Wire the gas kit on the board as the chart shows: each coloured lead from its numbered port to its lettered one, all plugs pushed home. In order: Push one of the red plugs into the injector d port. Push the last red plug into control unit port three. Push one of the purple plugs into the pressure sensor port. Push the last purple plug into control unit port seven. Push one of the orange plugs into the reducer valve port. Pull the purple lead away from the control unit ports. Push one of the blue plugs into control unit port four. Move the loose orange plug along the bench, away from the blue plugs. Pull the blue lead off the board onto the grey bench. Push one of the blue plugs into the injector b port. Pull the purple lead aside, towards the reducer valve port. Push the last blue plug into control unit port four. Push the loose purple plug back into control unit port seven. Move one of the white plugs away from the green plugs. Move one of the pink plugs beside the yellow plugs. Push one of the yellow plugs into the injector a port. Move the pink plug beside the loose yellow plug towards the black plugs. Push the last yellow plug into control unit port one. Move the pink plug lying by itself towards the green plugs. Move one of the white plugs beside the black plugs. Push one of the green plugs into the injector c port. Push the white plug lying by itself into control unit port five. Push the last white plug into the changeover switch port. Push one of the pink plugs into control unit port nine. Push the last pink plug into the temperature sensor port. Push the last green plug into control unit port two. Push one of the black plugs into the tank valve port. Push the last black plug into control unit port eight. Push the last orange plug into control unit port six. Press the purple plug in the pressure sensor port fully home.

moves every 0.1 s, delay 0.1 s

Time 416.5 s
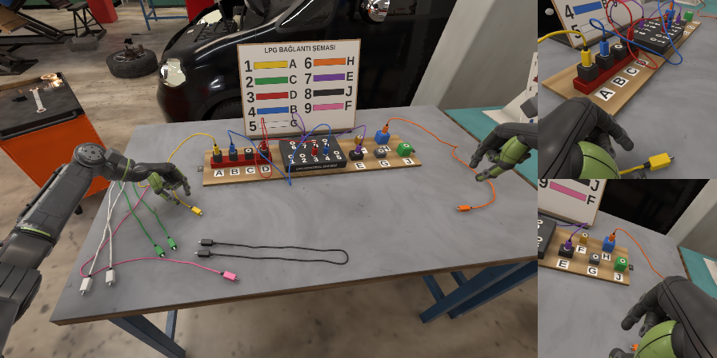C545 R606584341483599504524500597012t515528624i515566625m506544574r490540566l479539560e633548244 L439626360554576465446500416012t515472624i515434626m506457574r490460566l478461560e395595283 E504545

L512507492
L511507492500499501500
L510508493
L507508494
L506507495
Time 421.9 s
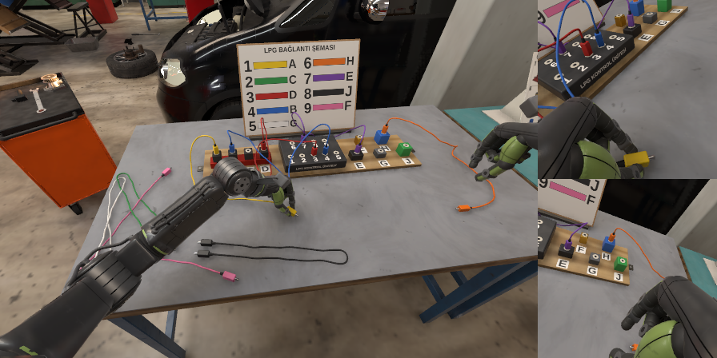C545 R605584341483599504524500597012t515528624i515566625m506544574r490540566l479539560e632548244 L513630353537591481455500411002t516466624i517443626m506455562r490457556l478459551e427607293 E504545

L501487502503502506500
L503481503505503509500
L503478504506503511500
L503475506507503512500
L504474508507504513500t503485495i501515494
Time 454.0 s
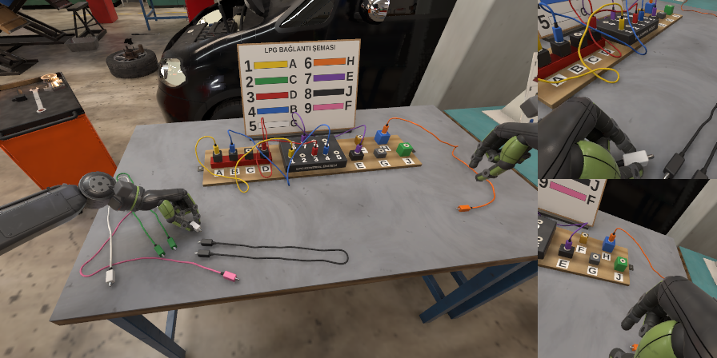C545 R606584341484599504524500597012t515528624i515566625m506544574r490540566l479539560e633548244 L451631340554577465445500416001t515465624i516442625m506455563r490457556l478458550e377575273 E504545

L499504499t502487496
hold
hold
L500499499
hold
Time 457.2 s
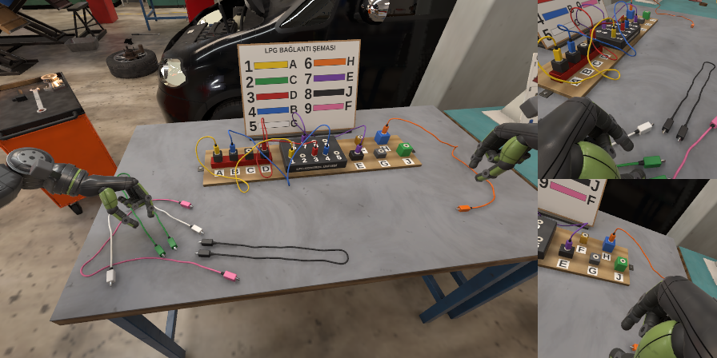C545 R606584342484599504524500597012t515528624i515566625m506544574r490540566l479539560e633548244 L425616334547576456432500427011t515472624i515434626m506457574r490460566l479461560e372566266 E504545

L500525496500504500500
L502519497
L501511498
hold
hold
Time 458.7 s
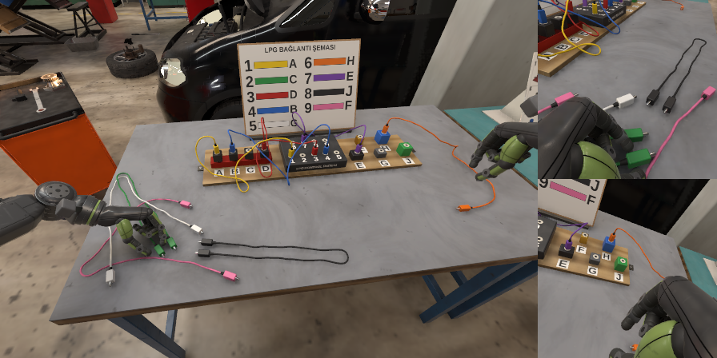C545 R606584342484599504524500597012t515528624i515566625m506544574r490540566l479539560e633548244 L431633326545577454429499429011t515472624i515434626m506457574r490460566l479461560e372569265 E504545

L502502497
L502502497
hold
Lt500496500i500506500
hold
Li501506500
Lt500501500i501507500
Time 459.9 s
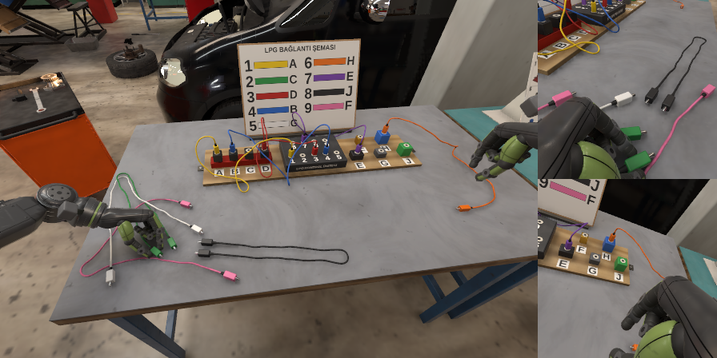C545 R606584342484599504524500597012t515528624i515566625m506544574r490540566l479539560e633548244 L431633325545577454429499429006t515471624i516445625m506457574r490460565l478461559e372570265 E504545

Lm500500497r500500497l501499497
Lm500500497r500500497
Li506527486m500500497l500500498
Lt504468487m500500497r500500497l500500498
hold
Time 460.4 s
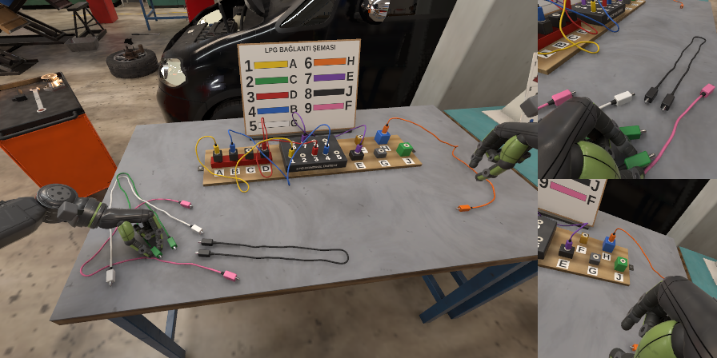C545 R606583342484599504524500597012t515528624i515566625m506544574r490540566l479539560e633548244 L431633325545577454429499429003t515469624i516446625m507456569r490460560l479460555e372570265 E504545

Lt504467486i506528485m500500497r500499497l500499498
L503498499
L504491500501500500500m500500497l500499498
L504482501503500502500
L502475503504500504500m500499498r500499499l500499499
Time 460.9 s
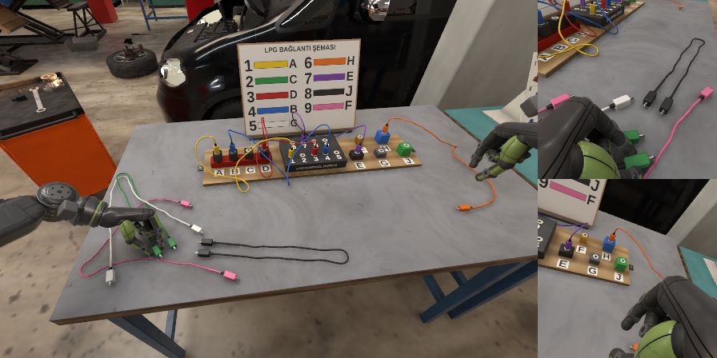C545 R606584341484599504524500597012t515528624i515566625m506544574r490540566l479539560e633548244 L432631325544578455429499429002t513468624i516445625m507456565r490459557l478459552e372569264 E504545

L503472505505501505500
L504470508507501506500
L505470509508501507500m500500499r499499499
L505471509508502507500
L504475508507502507500
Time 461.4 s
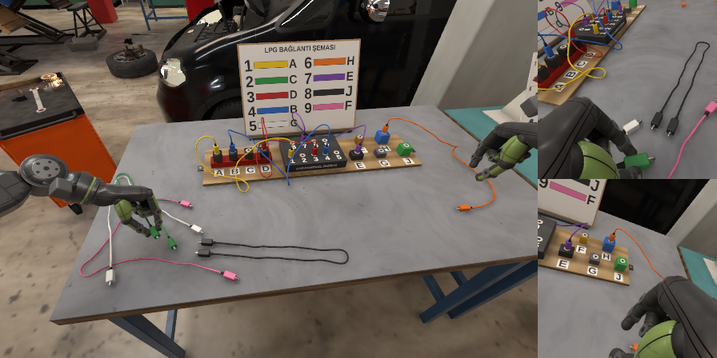C545 R606583342484599504524500597012t515528624i515566625m506544574r490540566l479539560e633548244 L434617330534587464428500430002t512467624i516445625m507455563r490458556l478458551e370564263 E504545

L503480506506501505500
L503487503504501503500
L501494501
hold
hold
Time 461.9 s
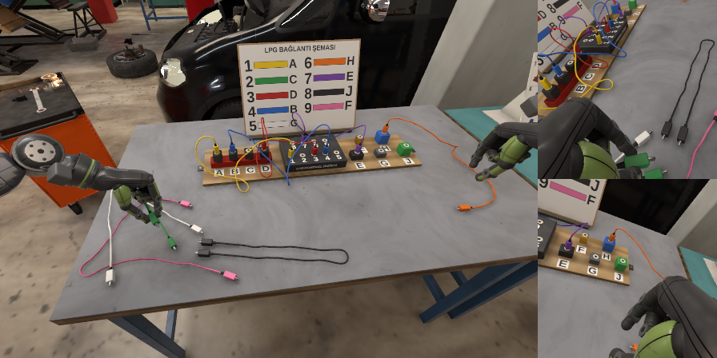C545 R606584341484599504524500597012t515528624i515566625m506544574r490540566l479539560e633548244 L435610333527592470427500432002t512467624i516445625m507455563r490458556l478458551e370562264 E504545

hold
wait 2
L504496503502501503500
L509493508505502505500
L513491512508503507500
L515490515510503508500
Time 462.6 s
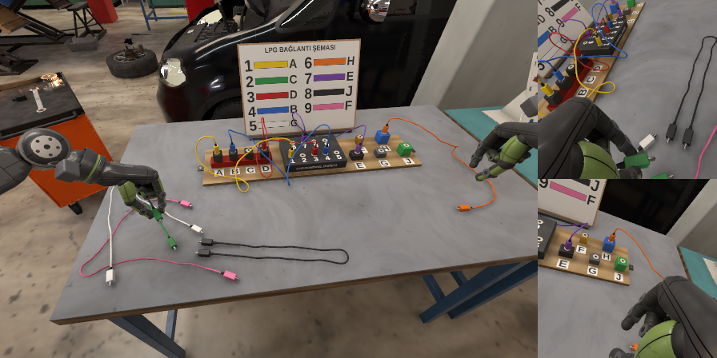C545 R606583342484599504524500597012t515528624i515566625m506544574r490540566l479539560e633548244 L437608335522594474425499433002t512467624i516445625m507455563r490458556l478458551e371562266 E504545

L518488517511504509500
L520487518512504510500
L520487519513505510500e511497522
L520487519513505510500
L520487519513505510500
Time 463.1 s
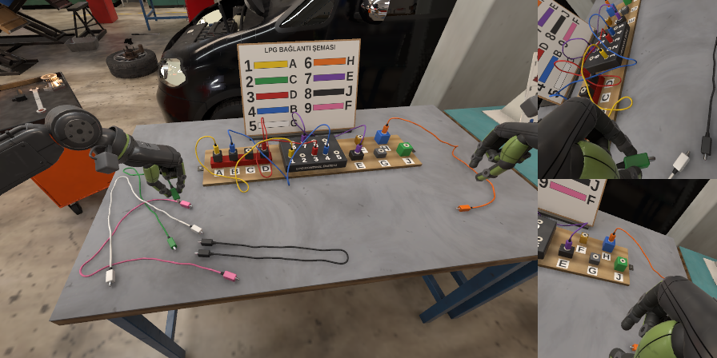C545 R606584341484599504524500597012t515528624i515566625m506544574r490540566l479539560e633548244 L446602346503600494420499440002t512467624i516445625m507455563r490458556l478458551e376563277 E504545

L520488519513505509500
L521488520514505509500
L522490521514504509500
L522491522514504509500
L522492523515505508500
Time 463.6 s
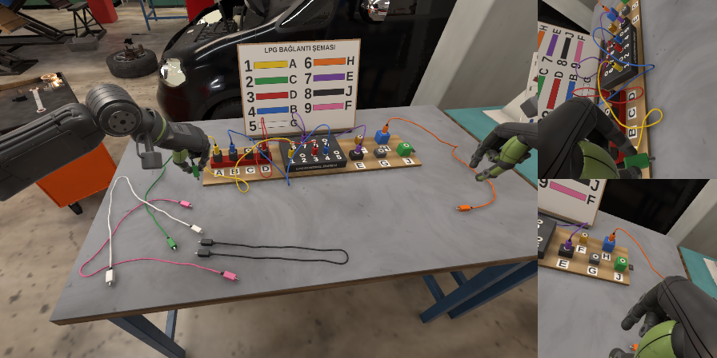C545 R606584341484599504524500597012t515528624i515566625m506544574r490540566l479539560e633548244 L458597359486597519416499446002t512467624i516445625m507455563r490458556l478458551e385562289 E504545

L522493523515505508500
L523493524515504508500
L523494524515504508500
L522495525514505507500
L520496527514505507500
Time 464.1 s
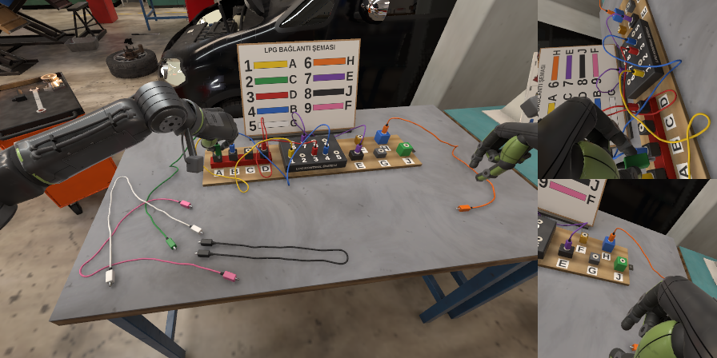C545 R606584341483599504524500597012t515528624i515566625m506544574r490540566l479539560e632548244 L470593373475585546411499454002t512467624i516445625m507455563r490458556l478458551e396563300 E504545

L518498530513504506500e521500514
L517501533512503505500
L515503536511503504500
L513508535509503504500
L510512532508503503500
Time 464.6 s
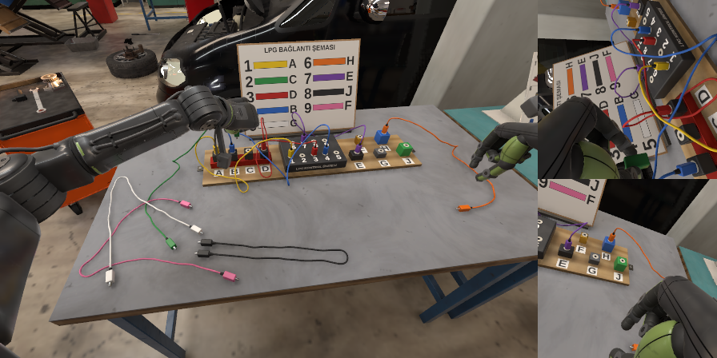C545 R606584341483599504524500597012t515528624i515566625m506544574r490540566l479539560e632548244 L479593392471570565409499459002t512467624i516445625m507455563r490458556l478458551e408564308 E504545

L507517525506502502500
L505520516504501501500
L503520507503501500500
L501517501503501498500
L500516498503500498500
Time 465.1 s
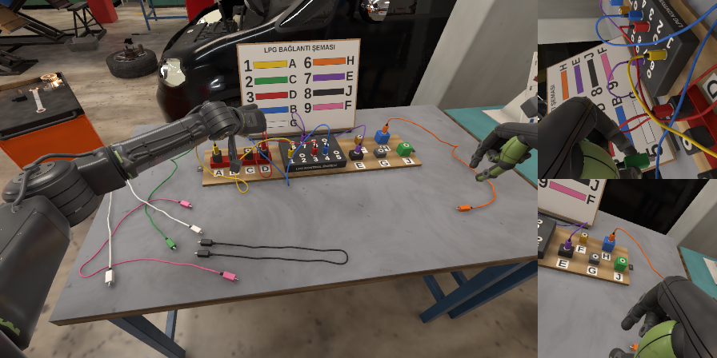C545 R605584341483599504524500597012t515528624i515566625m506544574r490540566l479539560e632548243 L483603403471564571408500462002t512467624i516445625m507455563r490458556l478458551e417569311 E504545

L500515498503500498500
L501515499503501498500
L501514499503500498500
L501508499
hold
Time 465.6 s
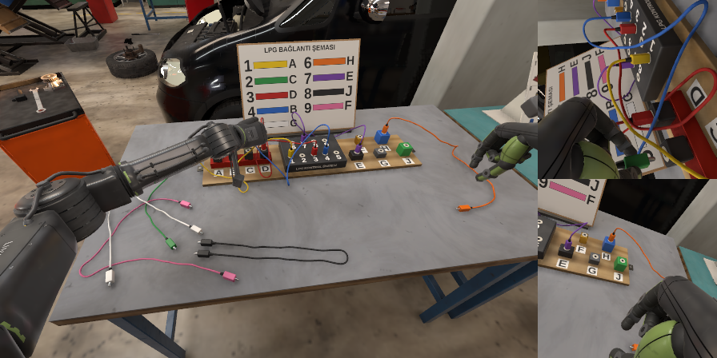C545 R605584341483599504524500597012t515528624i515566625m506544574r490540566l479539560e632548243 L484611403473561574408505462002t512467624i516445625m507455563r490458556l478458551e418576309 E504545

hold
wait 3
L498499499
hold
L498499498
hold
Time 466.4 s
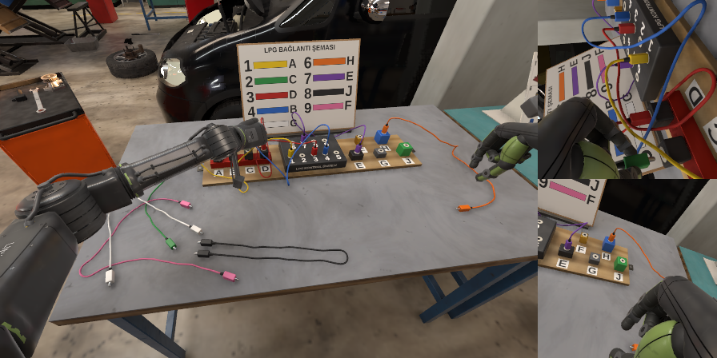C545 R605584341483599504524500597012t515528624i515566625m506544574r490540566l479539560e632548243 L484611403473561574408505462002t512467624i516445625m507455563r490458556l478458551e418577308 E504545

L499499499
hold
L500502499500500499500
L501505498500500498500
L501505498
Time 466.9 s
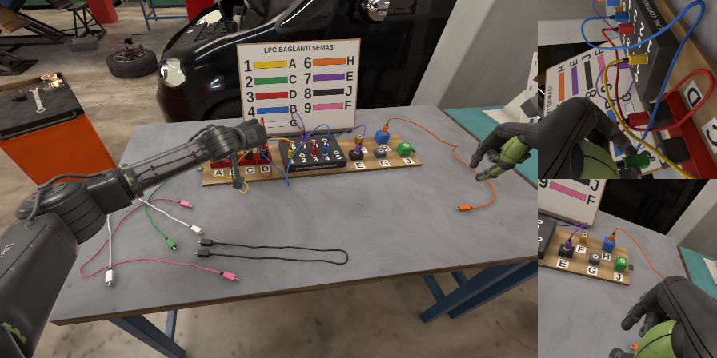C545 R605584341483599504524500597012t515528624i515566625m506544574r490540566l479539560e632548243 L484613403473562574408506462002t512467624i516445625m507455563r490458556l478458551e418577308 E504545

L499503499
L499503499
L499503499
L499502499
hold
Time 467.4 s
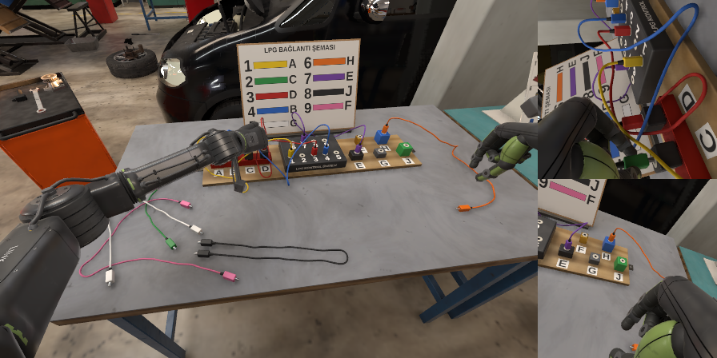C545 R605584341483599504524500597012t515528624i515566625m506544574r490540566l479539560e632548244 L485615403474562574408507462002t512467624i516445625m507455563r490458556l478458551e418579308 E504545

hold
hold
L497502499
L497503499
L496504499
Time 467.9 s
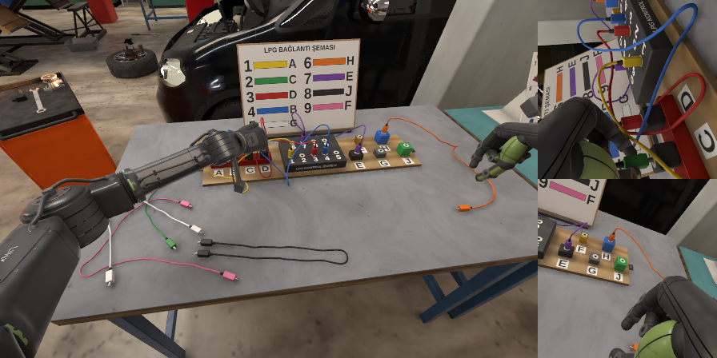C545 R605584341483599504524500597012t515528624i515566625m506544574r490540566l479539560e632548244 L485615403474562574408507462002t511467624i516445625m507455563r490458556l478458551e418579308 E504545

L496504499
L495505500
L495506500
hold
hold
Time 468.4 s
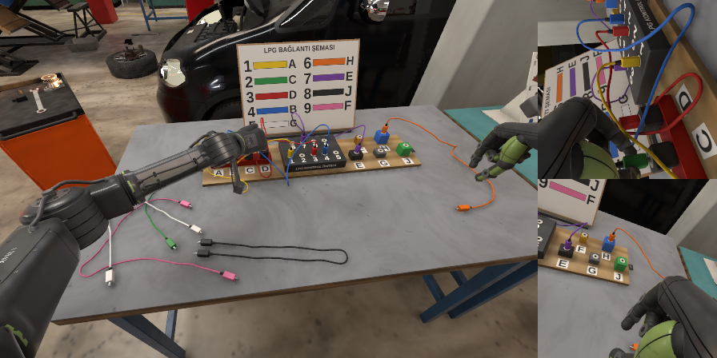C545 R605584341483599504524500597012t515528624i515566625m506544574r490540566l479539560e632548244 L484616403475561575408508463002t511467623i516445625m507455563r490458556l478458551e418580308 E504545

hold
L494506500
L493508500
L493508500
hold
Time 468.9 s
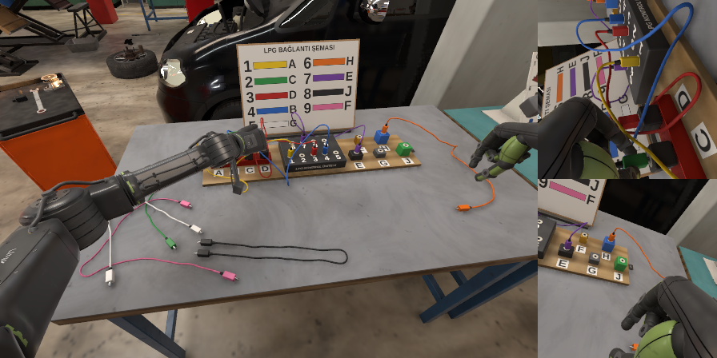C545 R605584342483599504524500597012t515528624i515566625m506544574r490540566l479539560e632548244 L484616403475561575408508463001t511466623i516444626m507455563r490458556l478458551e417580308 E504545

hold
L496504500
L498502499
L498501499
hold
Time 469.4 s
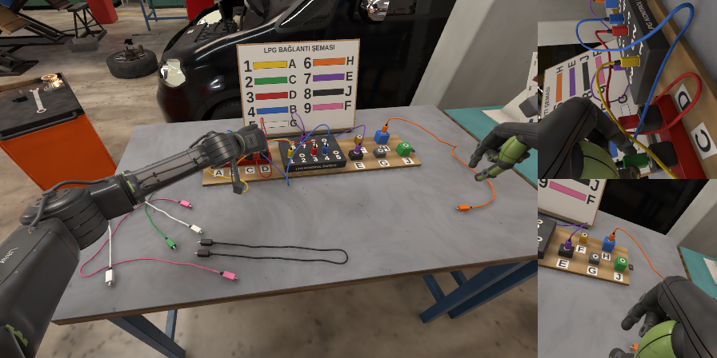C545 R605584342483599504524500597012t515528624i515566625m506544574r490540566l479539560e632548244 L484616403475561575408507462002t511466623i516444626m507455563r490458556l478458551e418580308 E504545

hold
Lr500499500
L497500500t506478492i504522490m500500502r500500502l500501501
Lt504493498i501504497m500500504r500502506l501501503
L497501499499501501500t504504501i499492500m500502508l501502507
L497501499498505502500t503506501i498491500m500501509r500502507l501502506
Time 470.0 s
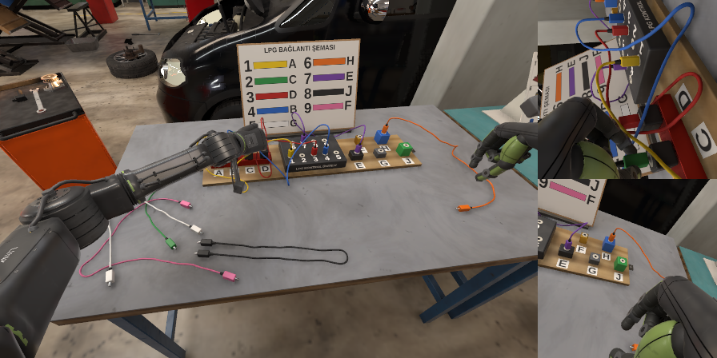C545 R605584341483599504524500597012t515528624i515566625m506544574r490540566l479539560e632548244 L484616403474562574408507462003t512466623i516442625m507456566r490459560l478459553e418580308 E504545

L496500500497509503500t504507501i499491500e495481505
L496498501497511504500t501504500i499495500m500500502l500501502
L496497500497511503500t500501500i500498500m500500501r500500502l500500502
L497498499498507502500i500501500
L498498499i500501500
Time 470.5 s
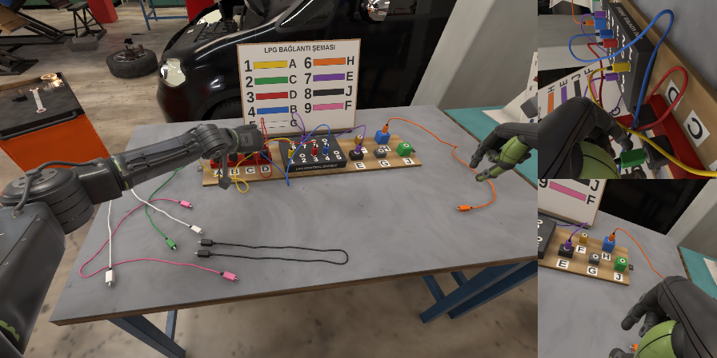C545 R605584341483599504524500597012t515528624i515566625m506544574r490540566l479539560e632548243 L483616403483564575402500478013t515473624i515434625m507457573r490460566l478461559e415571309 E504545

hold
Lt500495500i500504500
hold
Lt500495500i500505500
Lt500496500i501505500
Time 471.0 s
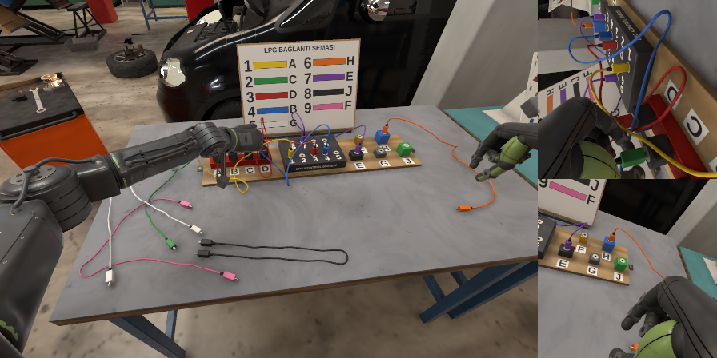C545 R605584341483599504524500597012t515528624i515566625m506544574r490540566l479539560e632548243 L483616403483564575402499479006t515468624i515437625m507457574r490460566l478461560e415570310 E504545

Lt500496500i501505500
Lt500496500i500499500
Lt500495498i501506498
Lt501483494i503518493m500500498r500499498l501500498
Lt503473488i505529487m500500497r500500497
Lt503470486i506532485m500500497l501500497
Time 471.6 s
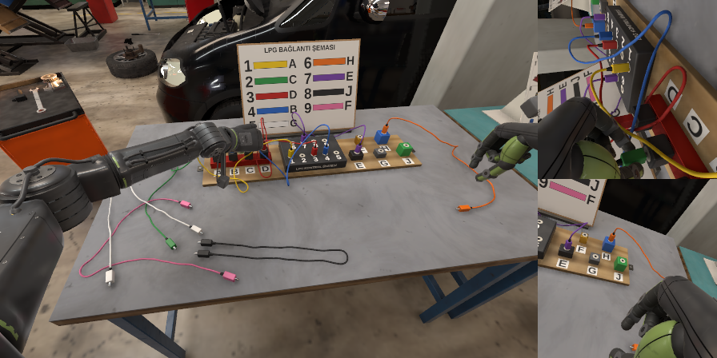C545 R605584341483599504524500597012t515528624i515566625m506544574r490540566l479539560e632548243 L483616403483564575402499479001t516464624i516440625m507457574r490460566l478461560e415570310 E504545

Lm500500497r500500497l501500497
Lm500500497r500500497
Lm500500497r500500497l501500498
Lm500500497r500500497l500500498
hold
Lm500500497r500499497l500500498
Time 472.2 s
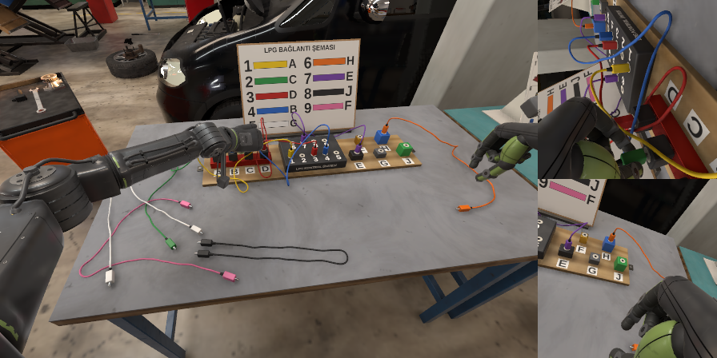C545 R605584341483599504524500597012t515528624i515566625m506544574r490540566l479539560e632548243 L483616403483564575402499479000t515464624i516441625m507456567r490460560l479461554e415570309 E504545

L498500499
L497502499m500500497r500499498l500499498
L496503499
L495504499
Lm500499499r500499499l500499499
hold
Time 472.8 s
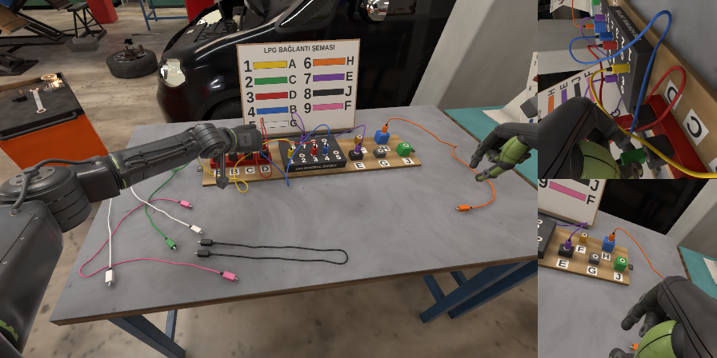C545 R605584341483599504524500597012t515528624i515566625m506544574r490540566l479539560e632548244 L483616403484564575402500479000t515463624i516441626m507456564r490459557l478460552e415570310 E504545

hold
L496505500r500499499l500499499
L495506500
L495507499
L495508499
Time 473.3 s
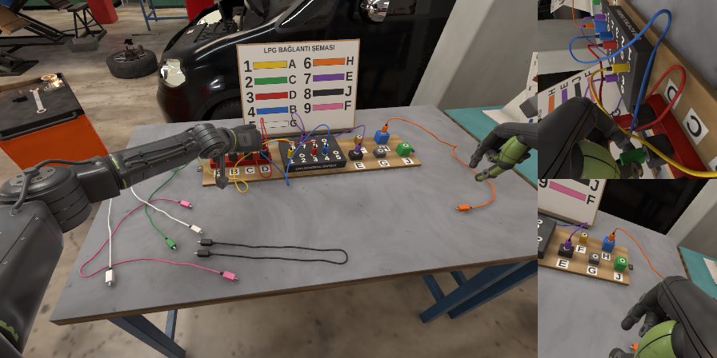C545 R605584341483599504524500597012t515528624i515566625m506544574r490540566l479539560e632548244 L482616403484564575402500479000t515463624i516441626m507455563r490458556l478458551e415571310 E504545

hold
hold
L495509499
L495511499
L495512499
L495511499
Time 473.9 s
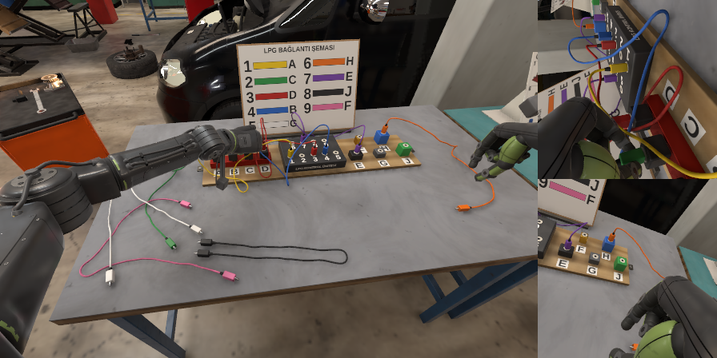C545 R605584342483599504524500597012t515528624i515566625m506544574r490540566l479539560e632548244 L482617404484564576402500479000t514463623i516440626m507455563r490458556l478458550e415571310 E504545

hold
hold
L497505499
L499502499
L499500499
L499499498
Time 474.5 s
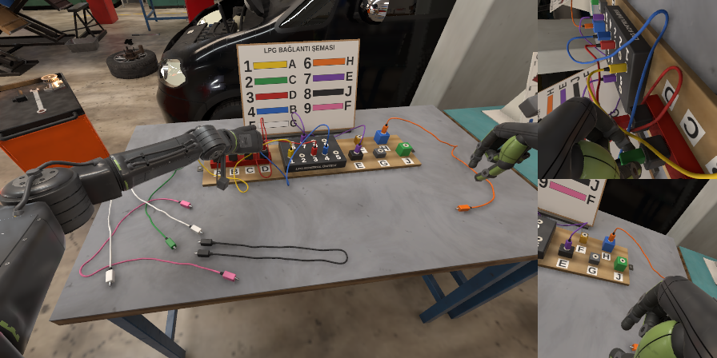C545 R605584342483599504524500597012t515528624i515566625m506544574r490540566l479539560e632548244 L483617403484564575402500479000t514463623i516441626m507455563r490458556l478458550e415571310 E504545

hold
hold
L498500498t504474489i506529487r499500501l500500501
Lt502487495i503516493m500502503r500501502l501502502
Lt500503500i500500499m499500506r500502506l501503505
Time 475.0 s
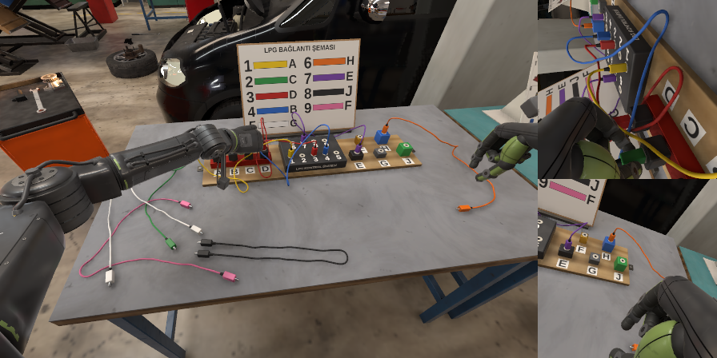C545 R605584341483599504524500597012t515528624i515566625m506544574r490540566l479539560e632548243 L483617403484564575402499479000t515463624i515440626m507455563r490458556l478458551e415571309 E504545

Lt500509501i499494500m499501507r500502509l501502507
Lt500510501i499494500
Li500495500m500500502l500500504
L499499499t500503500i500498500m500500502r500500502
Lt501500500m500500502
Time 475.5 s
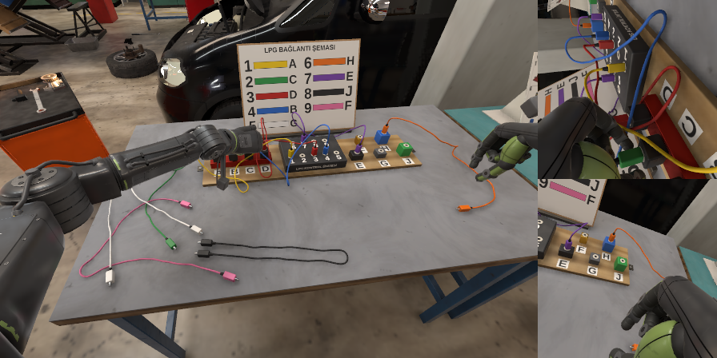C545 R605584341483599504524500597012t515528624i515566625m506544574r490540566l479539560e632548243 L483618403483564575402499479013t515473624i515434626m506456570r490460565l478461559e415571309 E504545

Li500501500m500500502
L500497497t500499500m500500502
L501493492m500500502
L502488487
L503482482
L503476480
